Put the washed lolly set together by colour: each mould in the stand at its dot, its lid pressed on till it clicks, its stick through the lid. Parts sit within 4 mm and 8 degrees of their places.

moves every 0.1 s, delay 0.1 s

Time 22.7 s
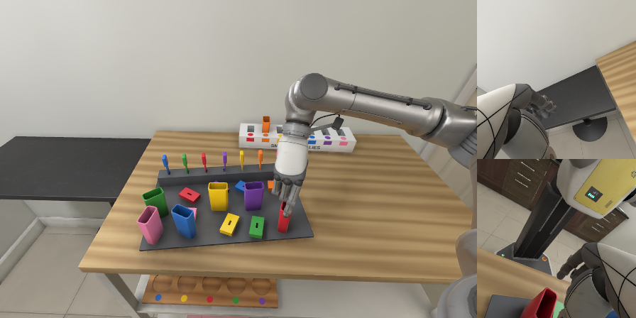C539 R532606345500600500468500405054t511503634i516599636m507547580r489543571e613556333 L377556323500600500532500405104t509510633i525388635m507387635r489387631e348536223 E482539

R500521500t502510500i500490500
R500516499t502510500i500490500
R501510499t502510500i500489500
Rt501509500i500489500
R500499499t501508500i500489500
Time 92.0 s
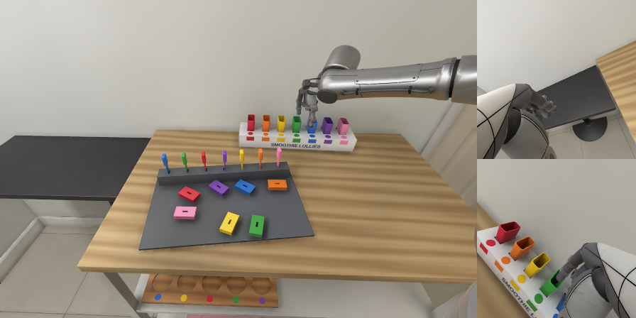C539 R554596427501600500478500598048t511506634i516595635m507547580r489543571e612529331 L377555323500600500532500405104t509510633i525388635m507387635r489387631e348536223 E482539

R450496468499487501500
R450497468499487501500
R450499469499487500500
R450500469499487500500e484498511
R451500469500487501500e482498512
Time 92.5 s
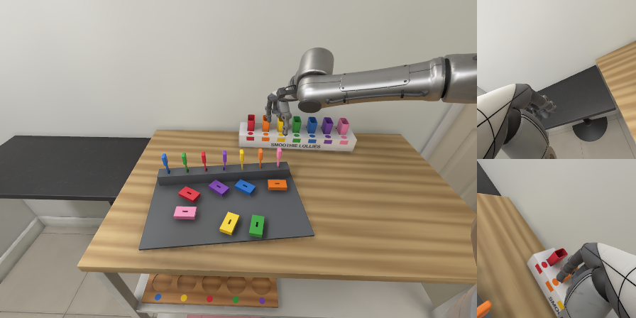C539 R528595410501600500456500590048t511506634i516595635m507547580r489543571e609528333 L377555323500600500532500405104t509510633i525388635m507387635r489387631e348536223 E482539

R451501468500487501500
R451502468499487500500
R451504469499487500500
R451505469500487501500e473504516
R452507469500488501500e470505516
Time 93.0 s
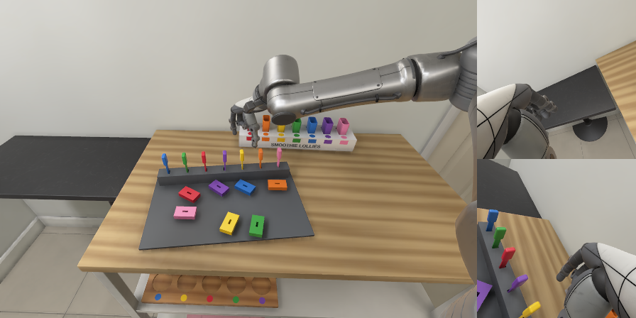C539 R501596394501600500436501577048t511506634i516595635m507547580r489543571e599529340 L377555323500600500532500405104t509510633i525388635m507387635r489387631e348536223 E482539

R452509468500487501500e468507516
R452512469500487500500e466510516
R453515470500488500500e464514516
R456521472499489501500e466516514
R462528475499490501500
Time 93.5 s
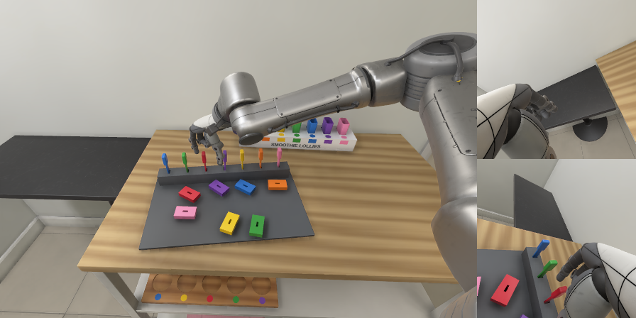C539 R475602378501600501420501560048t511506634i516595635m507547580r489543571e582532348 L377555323500600500532500405104t509510633i525388635m507387635r489387631e348536223 E482539

R472534481500492501500
R486536489
R497533496500499501500
R501524499
R501513499
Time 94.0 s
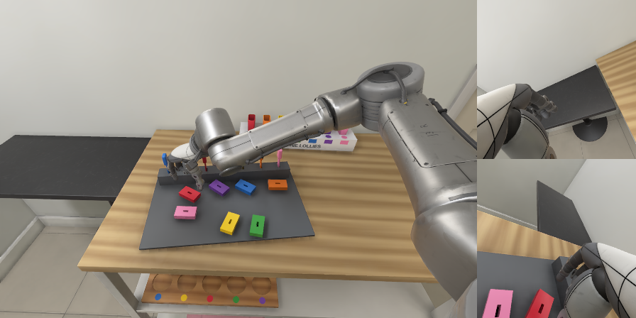C539 R463619370501600500414501551048t511506634i516595635m507547580r489543571e571546352 L377555323500600500532500405104t509510633i525388635m507387635r489387631e348536223 E482539

R501505499
hold
hold
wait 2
R502499500
R503499501
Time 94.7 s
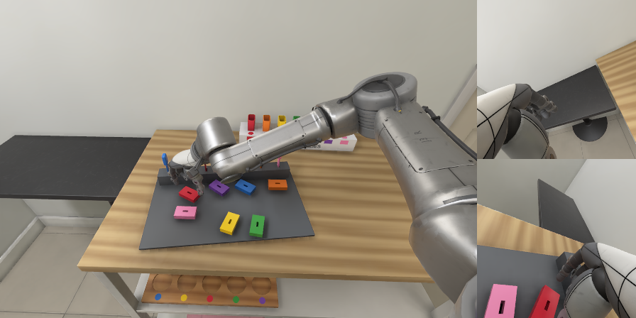C539 R462623369500600500414500550048t511506634i516595635m507547580r489543571e571549353 L377555323500600500532500405104t509510633i525388635m507387635r489387631e348536223 E482539

hold
hold
hold
R501504499500499500500
R501510499
R501513499
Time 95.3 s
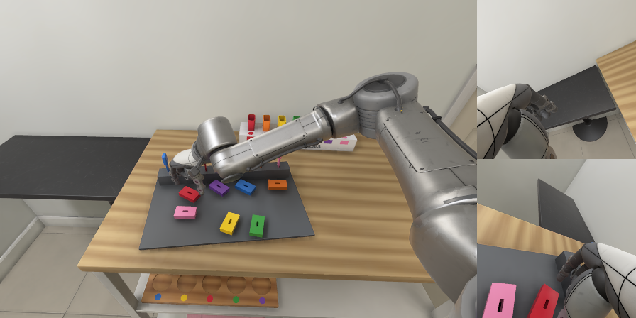C539 R463623370500600500413500550048t511506634i516595635m507547580r489543571e571549353 L377555323500600500532500405104t509510633i525388635m507387635r489387631e348536223 E482539

R501513499
R501510499
R501506499
hold
R501500499
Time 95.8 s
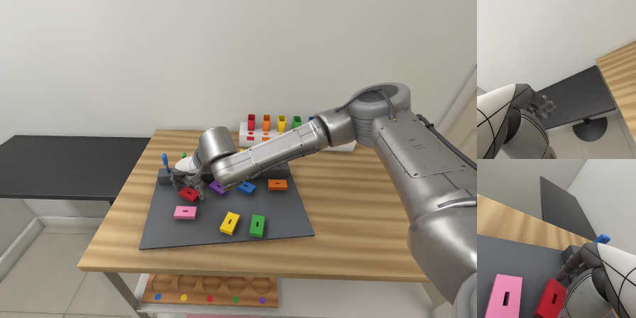C539 R463629370500600500413500550048t511506634i516595635m507547580r489543571e571554353 L377555323500600500532500405104t509510633i525388635m507387635r489387631e348536223 E482539

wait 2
Rt500501500i500499500
Rt501504500i500495500
Rt501507500i500492500
Rt502510500i500490500
Rt502510500i500489500
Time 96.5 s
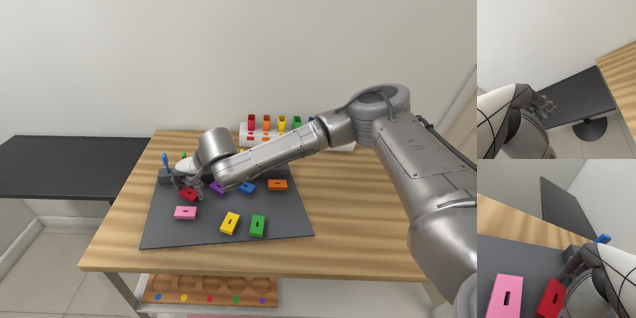C539 R463630370500600500413500550040t512511634i516589635m507547580r489543571e571554353 L377555323500600500532500405104t509510633i525388635m507387635r489387631e348536223 E482539

Rt501510500i500489500
Rt500504499i501494499
Rt501517497i503481496m500500497r500501498
Rt502530494i504470492r500500497
Rt502534492i503468491m500500496r500500497
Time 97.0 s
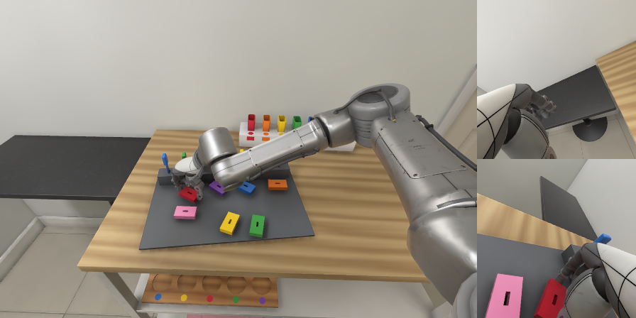C539 R463630370500600500413500550034t513514634i517583635m507547579r489544570e571554353 L377555323500600500532500405104t509510633i525388635m507387635r489387631e348536223 E482539

R501498499t503536492i503467491m500500497r500500497
R501490499t503536492m500500497r500500497e498492501
R501479500t503536492m500500497r500500497e500482501
R501464499t503536491m500500497r500501497e502471500
R502452500t503536491i504466490m500500497r500501497e502464498
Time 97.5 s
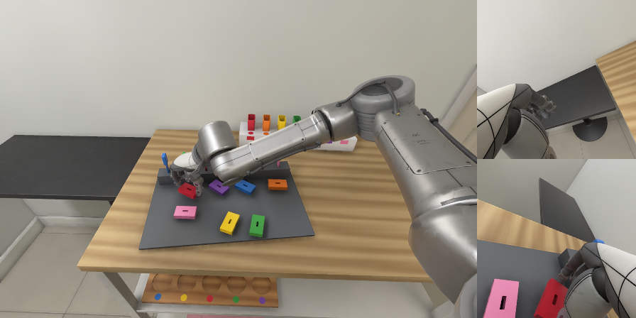C539 R463624370500600500413500550033t513515634i516583635m507547573r489544565e571551353 L377555323500600500532500405104t509510633i525388635m507387635r489387631e348536223 E482539

R506450507501503500500t503535491m500500497r500501497e505463496
R512457516500507500500t503535491m500500497
R519463529500512500500t503535491m500501497r500501498
R526471539500515500500t503535491
R529478544500517500500t503535491r500502499
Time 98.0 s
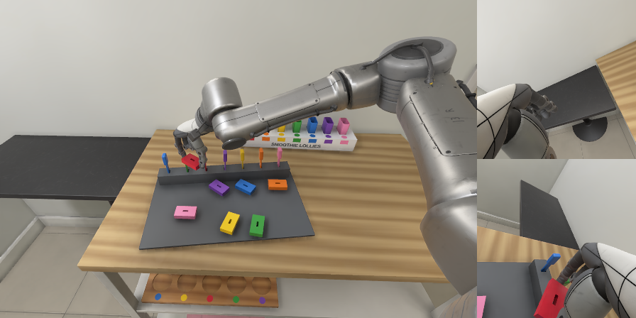C539 R469601379500600500420500561033t513516634i515583635m507548569r489545561e575534350 L377554323500600500532500405104t509510633i525388635m507387635r489387631e348536223 E482539

R530483545500518500500t502535491m500501499
R531487546500519500500t502535491e506493497
R531489547501519499500t502535491e503494498
R531491547501518499500t502535491e499498500
R531494547501518500500t502535491e496502502
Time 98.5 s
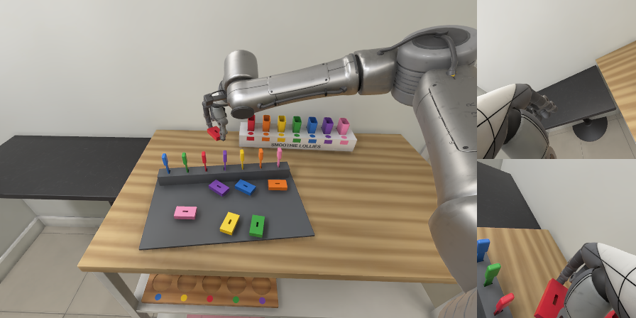C539 R484594404500600500445500583034t513516634i515583635m507549567r489547560e580529348 L377555323500600500532500405104t509510633i525388635m507387635r489387631e348536223 E482539

R531496547501519500500t502535491e493503503
R531498547501519500500t502535491
R531499547501519499500t501535491
R531501547501519499500t501535491
R530504546501519500500t501535491
